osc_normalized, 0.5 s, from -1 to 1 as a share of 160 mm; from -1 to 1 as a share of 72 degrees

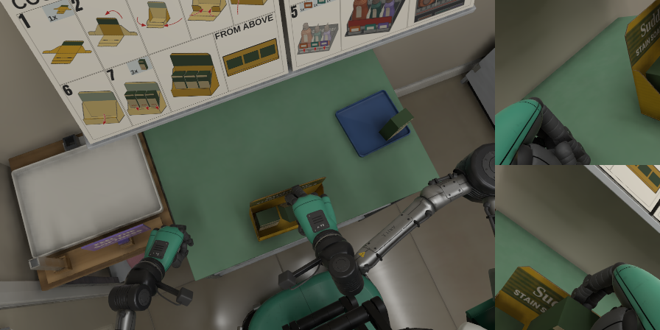R 416 8 207, 27 -2 -96, 96 -9 27, 29, tips 15 24 124, 24 67 126, 7 68 125, -10 43 56, -22 42 51. L 459 260 121, -4 -30 -95, -83 55 -14, 0, tips 21 -44 80, 18 -47 124, 6 -44 74, -10 -40 66, -23 -39 60. Base. Camera 327 168 1134, 24 -11 -97, -42 -91 0

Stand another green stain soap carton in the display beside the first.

[-0.001, -0.029, -0.208, 0.005, 0.005, -0.008, 0.70, 0.000, 0.000, 0.000, 0.000, 0.000, 0.000, 0.000, 0.000, 0.000, 0.000, 0.000, 0.000, 0.000, 0.000, 0.000, 0.000, 0.000, 0.000, 0.000, 0.000, 0.000, 1.00, 0.000, 0.000, 0.000, 0.000, 0.000, 0.000, 0.000, 0.000, 0.000, 0.000, 0.000, 0.000, 0.000, 0.000, 0.000, 0.000, 0.000, 0.000]
